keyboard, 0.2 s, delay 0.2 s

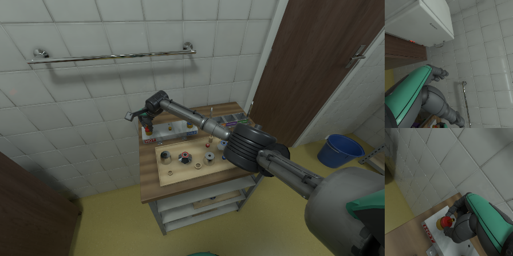R -197 483 502, 0 100 1, -70 -1 72, 10, tips 8 29 124, 17 63 125, 7 45 63, -10 43 56, -22 42 51. L -508 109 -19, 25 -17 95, 86 -41 -30, 96, tips 15 12 123, 21 -106 124, 4 -106 125, -13 -107 122, -28 -104 102. Base. Head -16 38. Camera 549, 2 69 72, 100 -3 0

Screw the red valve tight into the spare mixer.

R> x10 thumb -2 -7 5 index -1 6 4
